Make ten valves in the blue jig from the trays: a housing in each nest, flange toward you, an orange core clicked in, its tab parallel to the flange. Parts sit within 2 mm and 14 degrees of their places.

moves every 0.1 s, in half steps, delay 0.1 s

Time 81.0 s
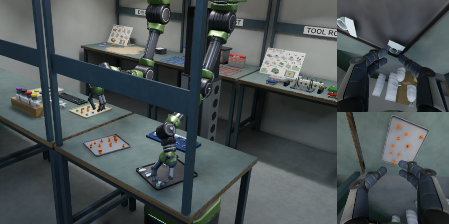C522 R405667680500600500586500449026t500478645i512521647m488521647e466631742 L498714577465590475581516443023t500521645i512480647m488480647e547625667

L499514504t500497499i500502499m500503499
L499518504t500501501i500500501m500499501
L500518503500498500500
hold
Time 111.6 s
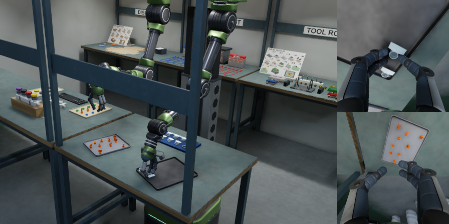C522 R405667680500600500586500449026t500478645i512521647m488521647e466631742 L485719600501600506448505415020t500519646i512481647m488482646e545627672

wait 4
Lt500495500i500505500m500504500
hold
Lt500495500i500506500m500504500
Lt500499499i500501499m500499500
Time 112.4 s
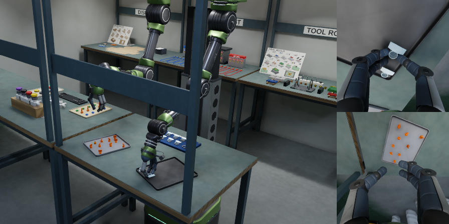C522 R405667680500600500586500449026t500478645i512521647m488521647e466631742 L484719600501600505448505415016t500517646i512484647m488484646e545627672

Lt500496498i500504498m500501499
Lt500495498m500501499
L502490501
L502476501
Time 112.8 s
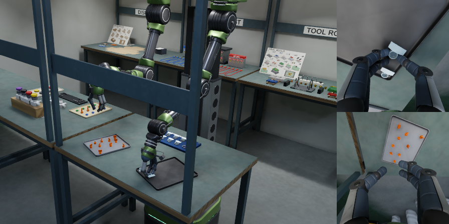C522 R405667680500600500586500449026t500478645i512521647m488521647e466631742 L485719600501600505448505415014t500516645i512484647m488485646e545627672

L508458513500492500500t500497499i500505499m500501500
L521444532502476497500
L542444568504452495500
L565452604507428493500
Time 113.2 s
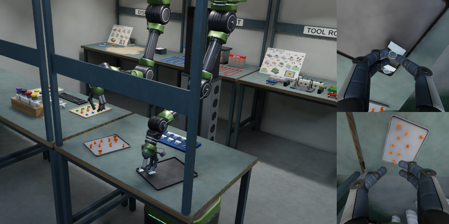C522 R405667680500600500586500449026t500478645i512521647m488521647e466631742 L485715601501600506450505414013t500515645i512484647m488486645e547629676

L584468633510410493500
L593480644512400494500
L597490649514398495500
L598496650515398496500
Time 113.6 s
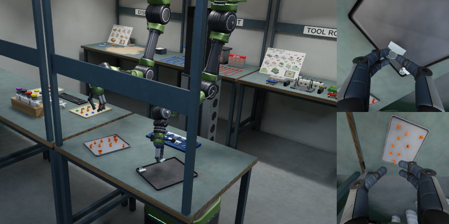C522 R405667680500600500586500449026t500478645i512521647m488521647e466631742 L496707617501599511488511401012t500515645i512484647m488487645e559636692

L598500650517398497500
L599502653516396499500
L599506653516396502500
L600510654515398503500
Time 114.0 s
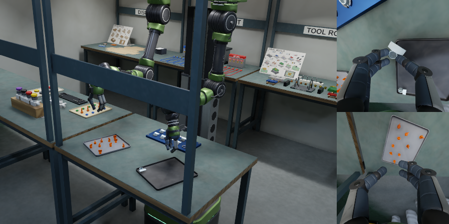C522 R405667680500600500586500449026t500478645i512521647m488521647e465631742 L514707645492598518551519416012t500515645i512484647m488487645e574638707

L591518640514406505500
L574526613512422504500
L550526578508446503500
L527518542506470502500
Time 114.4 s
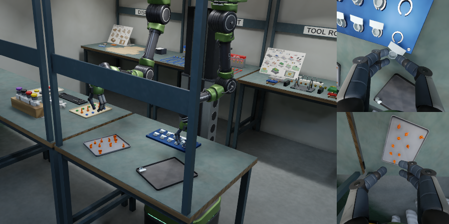C522 R405667680500600500586500449026t500478645i512521647m488521647e465631742 L527708666481597517584525452012t500515645i512484647m488487645e591635720

hold
hold
hold
hold
